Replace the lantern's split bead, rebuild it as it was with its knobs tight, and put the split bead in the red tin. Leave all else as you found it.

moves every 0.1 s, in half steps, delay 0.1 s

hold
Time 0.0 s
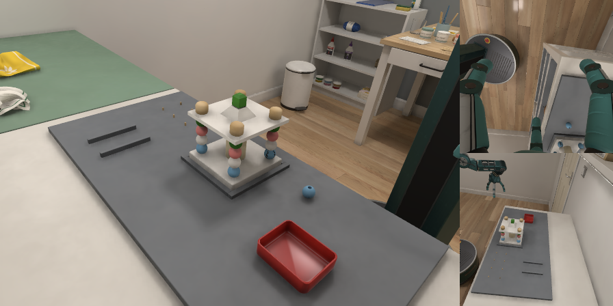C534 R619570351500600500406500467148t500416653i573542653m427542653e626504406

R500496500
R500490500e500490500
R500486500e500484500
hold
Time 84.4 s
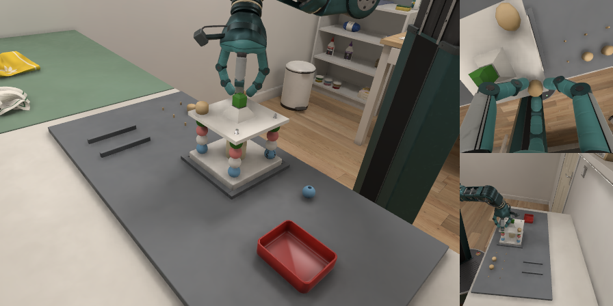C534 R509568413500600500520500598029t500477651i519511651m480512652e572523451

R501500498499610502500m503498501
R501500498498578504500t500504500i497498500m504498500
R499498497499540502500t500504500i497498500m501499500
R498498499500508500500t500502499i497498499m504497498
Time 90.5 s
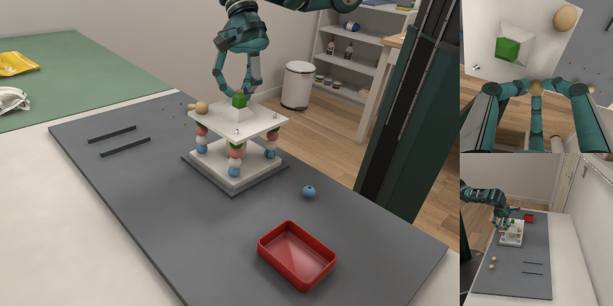C534 R508568412500600500451500587024t500479652i517510651m483510652e562520448

R500500500500602500500t500495500i504502500m495503500
R500500500500616500500i505503500
R501500498499618502500t500502500i500500501m502499500
R501500498499616502500
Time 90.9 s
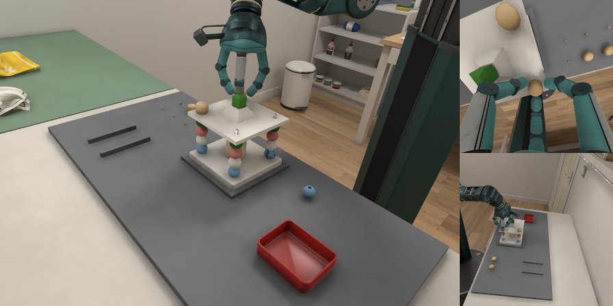C534 R509568412501600500521500598033t500475652i521512651m479512652e571523451

R500500500499610502500t500504501
R500498500499578502500t500504500i496498500m504498500
R501498498499540502500t500499500i496498500m501500500
R500500500500508500500t500503499i498499499m503498499
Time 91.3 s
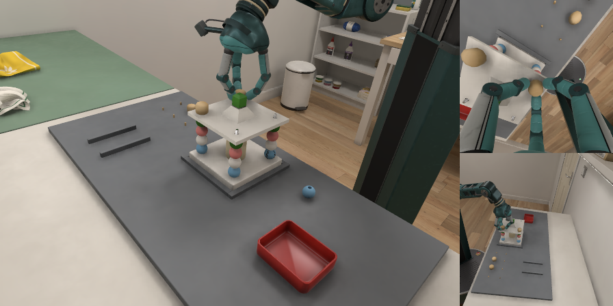C534 R509568412500600500576500565025t500479653i518510652m482510653e580524452

R500502500500484500500t500508497i493496496m509495495
R500502500501444498500t500510496i490494494m511494494
R500500500503406499500t500510496i489494494m513493493
R500500500500386500500t500511495i488493494m513492493
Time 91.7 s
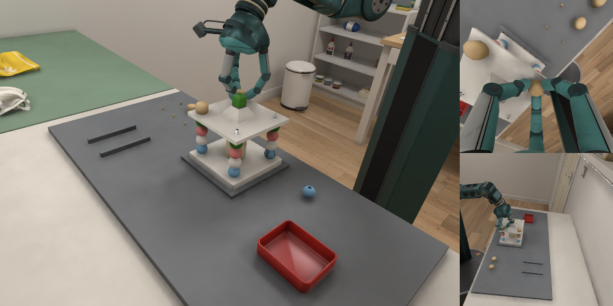C534 R509568412500600500559500581021t500480652i516509651m484509652e579524452

R500500500500382500500t500512495i487492493m515491492
R499500502500382500500t500513494i485491492m517490491
R500498500501386498500t500511495i488493494m514492493
R500498500499410497500t500504498i496498498m505497498
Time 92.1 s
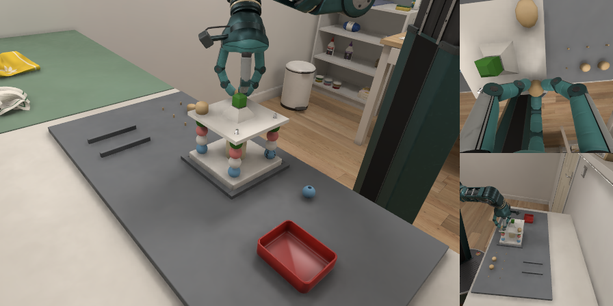C534 R508568412499600500479500598020t500481652i515509651m484509652e569522450

R500500500499442497500t500499500i501500500m499500500
R502500501500488500500t500498500i501501500m499501500
R502500501502530501500t500498500i502501500m499501500
R502500501502572501500t500498500i502501500m498501500
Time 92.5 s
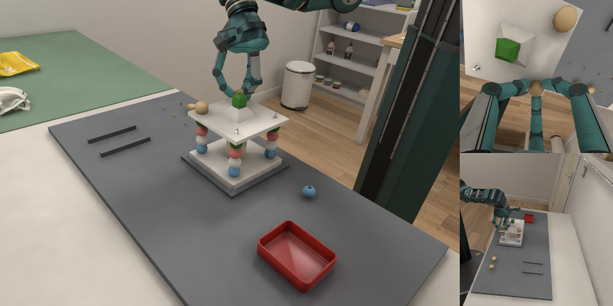C534 R509568412500600500451500587024t500479652i517510651m482510652e562520448

R499500502500602500500t500496500i503502500m497502500
R500500500500616500500t500497500
R500500500499616502500t500502500i499500501m502499500
R503500499499616502500i498499501m504498500
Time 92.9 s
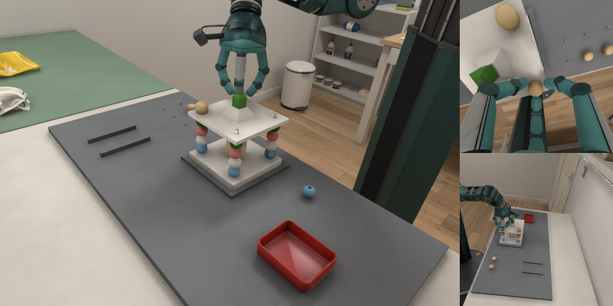C534 R508568412501600501521499598031t500475652i520512652m479512652e571523451

R501500498499610502500t500504501i497498501
R499498497499578502500t500504500i496498500m504498500
R498498499499540502500t500502499i496498498m503498498
R500500500500508500500t500507496i490494494m511494494
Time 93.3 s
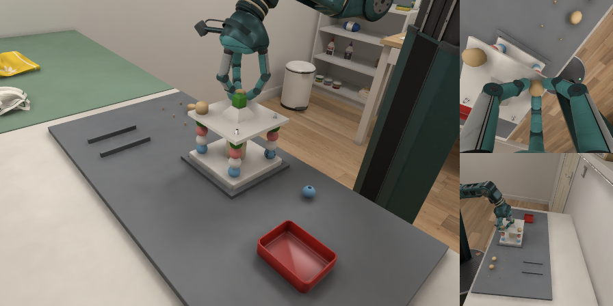C534 R509568412500600500576500565024t500480653i517510653m482510653e579524452

R500500500500484500500t500509495i487492492m514492492
R500500500500444500500
R501500503500406500500
R499500502500386500500t500507497
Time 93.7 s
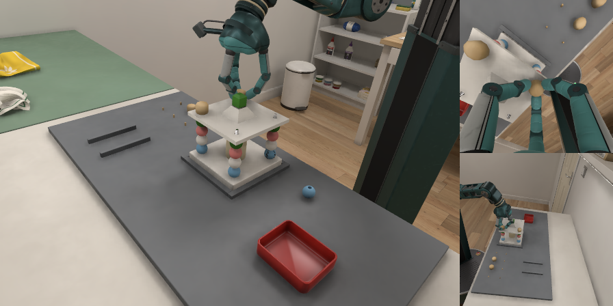C534 R509568412500600500559500581021t500481651i516509651m484509651e579524452

R499500502500382500500t500509496i486492492m514492492
R499498502500382500500t500511495i484491491m516491491
R499498502501386498500t500508496i487493493m513493493
R500498500501410498500t500503499i496497498m504497498
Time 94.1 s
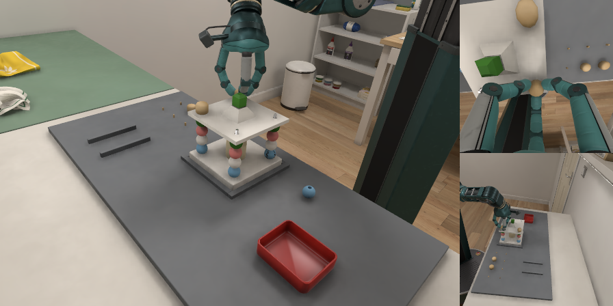C534 R509568412499600500480500598020t500481651i516509651m484509651e569522450

R500498500501440498500t500499500i501500500m499500500
R500498500500486500500t500498500i501501500m499501500
R500500500500530500500t500498500i501501500m499501500
R502500501500572500500t500497500i502501500m499501500
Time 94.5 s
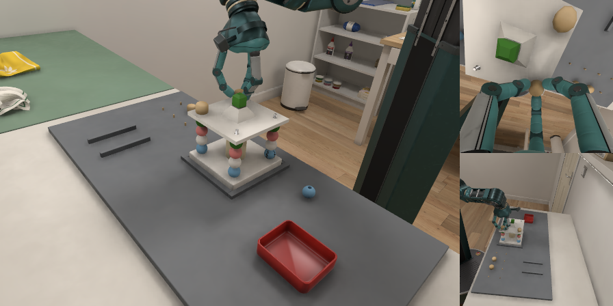C534 R508568412499600500451500587024t500480651i518510652m482510652e562520448

R501500503501600498500t500497500i503502500m497501500
R502500501500614500500i504502500m497502500
R500500500500618500500t500500502i499499501m501499501
R503500499499618502500t500502502
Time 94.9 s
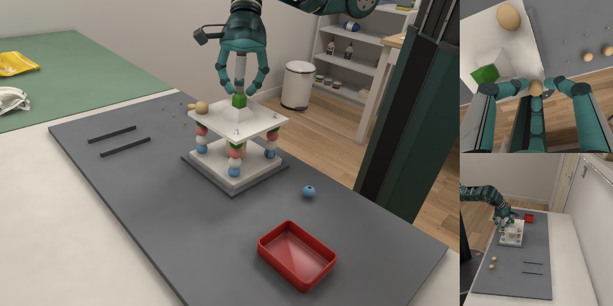C534 R508568412500600500520499598031t500477651i521512652m479512652e571523451

R501500498499610502500t500503501m503498501
R501500498499578502500t500505500i495497500m504497500
R499500497499542502500t500504498i496498498m504498498
R500500500500516500500t500508497i490494495m510494495
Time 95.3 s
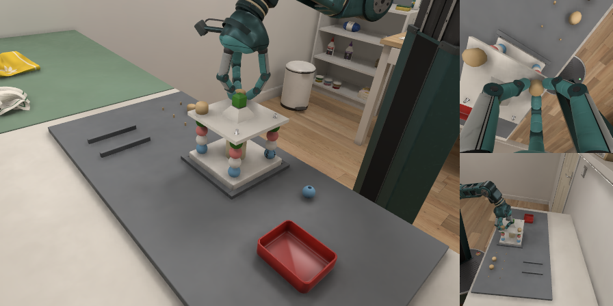C534 R509568412500600500576500565023t500480653i517510653m482510653e579524452

Rt500511495i485492492m515491492
hold
Rm513492493
hold
R500500500500492500500t500510495
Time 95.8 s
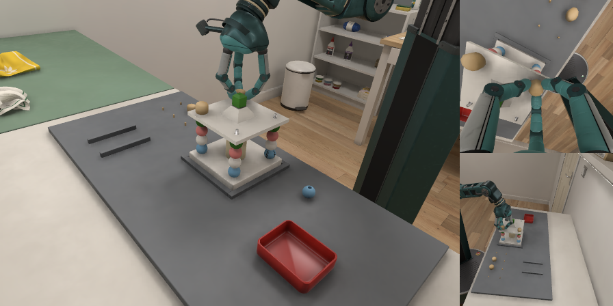C534 R509568412500600500578500562020t500481652i516509652m484509652e580524452

R500500500500478500500
R500500500500442500500
R500500500500406500500
R500500500500388500500
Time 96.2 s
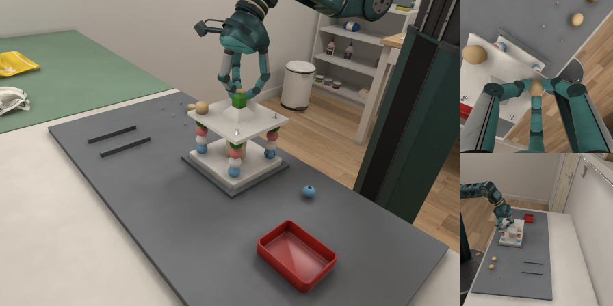C534 R509568412500600500565500576020t500481652i516509652m484509652e579524452

R500500500500382500500t500512495i485491492m514492492
R500500500500382500500t500513494i483490490m516490491
R500500500500388500500t500511495i486492492m513492493
R500498500500410500500t500504499i495497498m504497498
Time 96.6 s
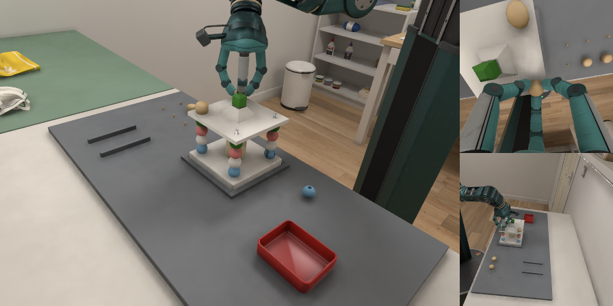C534 R508568412500600500489500599020t500481652i516509652m484509652e569522450

R500498500501440498500t500499500i501500500m499500500
R501500498501486498500t500498500i501501500m499501500
R500500500500530500500t500498500i502501500m499501500
R502500501500574500500t500498500i502501500m498501500
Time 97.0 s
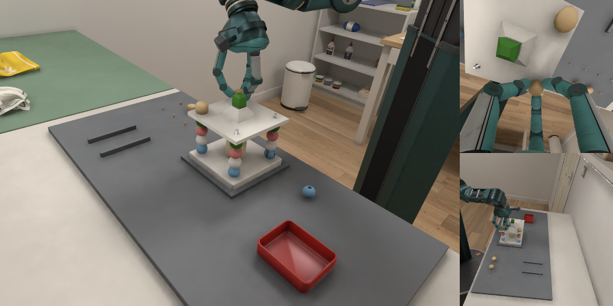C534 R508568412500600500448500586024t500480652i517510652m482510652e561520448

R502500501500602500500t500495500i505503500m496503500
R502500501500614500500t500495500m495503500
R500500500499616502500t500503500i497498500m502499500
R501500498499618502500t500504500i496498500
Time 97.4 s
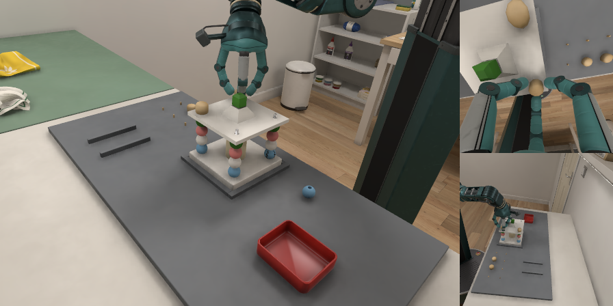C534 R509568412501600500510500600033t500475652i521512652m479512652e571523451

R501500498499610502500t500505500
R501500498499578502500t500499500i496498500m504498500
R500500500499540502500t500502499i497498499m503498499
R500500500500508500500t500508497i489494495m510494495
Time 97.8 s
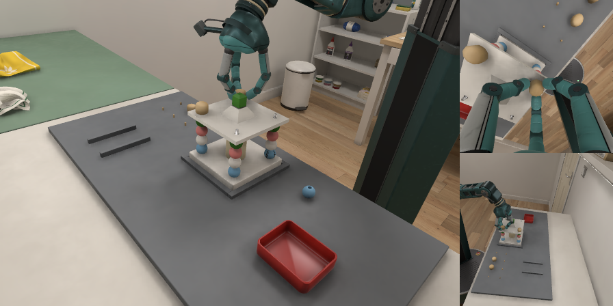C534 R509568412500600500574500567025t500479652i518510653m482510652e580524452

R500500500500484500500t500510497i489493494
R500500500501444498500t500510496i487493493m512493494
R500500500501406498500i487492493m512493494
R500500500500386500500
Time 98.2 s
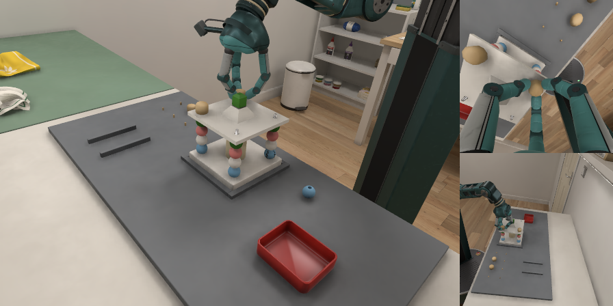C534 R509568412500600500566500575021t500481652i516509652m484509652e579524452

R500500500500382500500t500511495i485491492m514492493
R500500500500382500500t500513494i483490490m516491491
R500500500500388500500t500510495i486492492m513493493
R500500500498410499500t500503499i495497498m504498498
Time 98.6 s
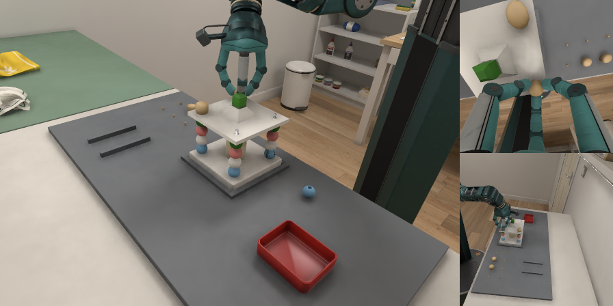C534 R508568412499600500489500599020t500481652i516509652m485509651e569522450

R500498500499440497500t500499500i501500500m499500500
R502500501501486498500t500498500i501501500m499501500
R500500500502530501500t500498500i502501500m499501500
R502500501502574501500t500498500i502501500m498501500
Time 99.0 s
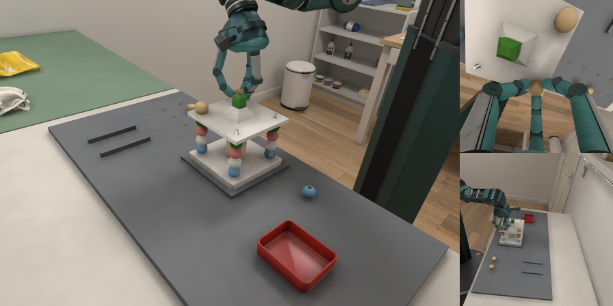C534 R508568412500600500448500586024t500479652i517510652m483510652e561520448

R502500501500602500500t500495500i505503500m495503500
R502500501500614500500m495503500
R500500500499616502500t500502500i498499500m502499500
R501500498499618502500m503498500
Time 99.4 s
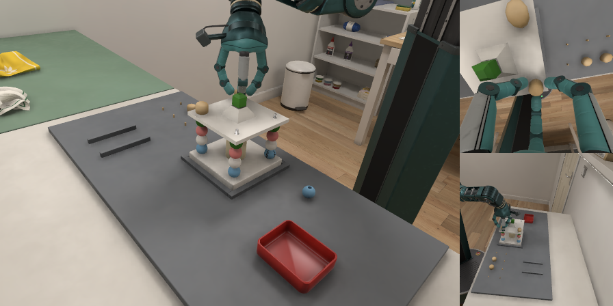C534 R509568413500600501510499600033t500475652i522512652m479512652e571523451

R501500498499610502500
R499498497499578502500t500504500i496498500m503498500
R499498497499540502500t500499500i496498500m503498500
R500500500500508500500t500499500i499500500m501499500
